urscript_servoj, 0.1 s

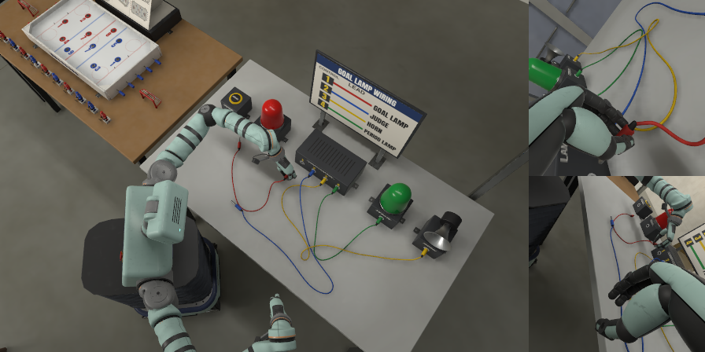R joints 105 94 -69 95 -71 96 87, 520 -298 142, 4 1 -100, 0 100 1, 28, tips 13 19 104, 18 60 105, 4 60 106. L joints 88 76 -50 100 113 -74 20, 620 215 81, 5 1 -100, -71 70 -3, 9, tips 13 -29 104, 18 -51 105, 3 -50 105. Torso joints 98. Base. Camera 503 -423 1526, 2 41 -91, 99 -10 -3
servoj([1.8304, 1.6490, -1.2126, 1.6608, -1.2425, 1.6776, 1.5134]) # right
rq_move(166) # right
set_thumb([0.013, 0.019, 0.104]) # right
set_index([0.018, 0.060, 0.105]) # right
set_middle([0.004, 0.060, 0.106]) # right
servoj([1.5310, 1.3287, -0.8751, 1.7377, 1.9741, -1.2939, 0.3499]) # left
rq_move(227) # left
set_thumb([0.013, -0.029, 0.104]) # left
set_index([0.018, -0.051, 0.105]) # left
set_middle([0.003, -0.050, 0.105]) # left
set_torso([0.098])
set_base([0.000, 0.000, 0.0000])

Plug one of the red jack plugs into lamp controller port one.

servoj([1.8302, 1.6502, -1.2123, 1.6619, -1.2413, 1.6775, 1.5131]) # right
rq_move(165) # right
set_index([0.018, 0.059, 0.105]) # right
set_middle([0.004, 0.060, 0.105]) # right
servoj([1.4942, 1.2905, -0.8796, 1.6588, 1.9499, -1.2720, 0.2668]) # left
rq_move(255) # left
set_thumb([0.014, -0.041, 0.100]) # left
set_index([0.017, -0.046, 0.104]) # left
set_middle([0.004, -0.044, 0.102]) # left
set_base([0.000, 0.000, -0.0002])
